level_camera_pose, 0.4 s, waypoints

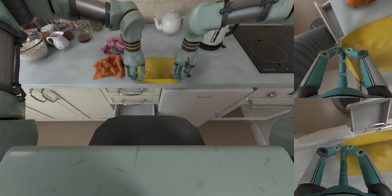R 158 408 353, -1 100 -9, -76 5 65, 0, tips 0 -9 147, 5 5 146, -5 5 145. L -53 408 352, 0 100 -9, -11 9 99, 0, tips 0 8 147, 5 -4 146, -7 -6 148. Base. Head 0 60. Camera 1384, 0 87 50, 100 0 0
R539602338499600491424505565000t500500500i500500500m500500500 L487602338500600491489509599000t500500500i500500500m500500500 B500500500 E500500

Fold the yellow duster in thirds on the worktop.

R540601345500599483424511565048t500534474i464476460m534477464 L486601345499598483489517598051t500466474i464522461m540525455
